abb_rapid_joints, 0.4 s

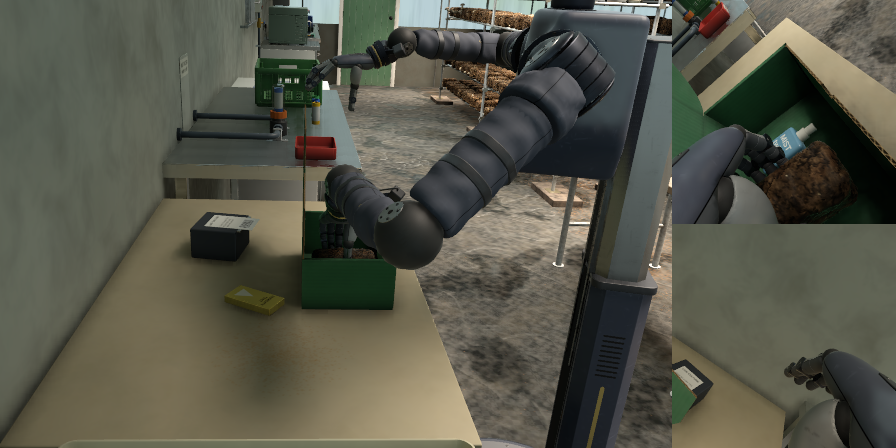R joints 49 83 -49 119 67 -33 26, 547 -316 1153, 38 19 -91, 86 29 42, 96, tips 15 -12 123, 21 106 124, 4 106 125, -13 107 122, -28 104 102. L joints 42 36 -72 106 59 -52 -12, 423 27 877, -1 0 -100, -28 96 0, 54, tips 16 -12 125, 21 -81 126, 4 -82 125, -12 -81 121, -27 -78 109. Torso joints 796. Base. Camera 196 1180 1406, 20 -91 -36, -97 -23 4
T_ROB_R: MoveAbsJ [49.4,83.5,-48.7,118.7,66.9,-33.1,25.9], vmax, fine, tool0;
T_ROB_R: g_MoveTo 96.0;
T_ROB_R: Set_thumb [15.0,-12.1,123.1];
T_ROB_R: Set_index [21.1,105.7,124.2];
T_ROB_R: Set_middle [4.0,106.3,125.3];
T_ROB_R: Set_ring [-12.5,106.7,121.6];
T_ROB_R: Set_little [-28.1,104.4,102.2];
T_ROB_L: MoveAbsJ [42.4,36.2,-72.2,106.0,58.5,-51.6,-12.1], vmax, fine, tool0;
T_ROB_L: g_MoveTo 54.5;
T_ROB_L: Set_thumb [15.7,-12.0,124.7];
T_ROB_L: Set_index [21.2,-81.5,125.7];
T_ROB_L: Set_middle [3.9,-81.5,124.9];
T_ROB_L: Set_ring [-12.1,-80.6,121.3];
T_ROB_L: Set_little [-27.4,-78.4,109.3];
Set_torso [796.2];
Set_base [0.0,0.0,0.0];

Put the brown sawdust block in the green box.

T_ROB_R: MoveAbsJ [49.3,83.5,-48.7,118.7,66.9,-33.0,26.0], vmax, fine, tool0;
T_ROB_R: Set_thumb [14.9,-12.0,123.1];
T_ROB_L: MoveAbsJ [40.0,35.3,-73.3,102.1,57.4,-47.8,-14.9], vmax, fine, tool0;
T_ROB_L: g_MoveTo 40.0;
T_ROB_L: Set_thumb [15.7,-27.4,123.2];
T_ROB_L: Set_index [21.0,-72.4,125.0];
T_ROB_L: Set_middle [3.9,-78.5,124.2];
T_ROB_L: Set_ring [-11.9,-78.1,120.9];
T_ROB_L: Set_little [-27.4,-78.2,109.3];
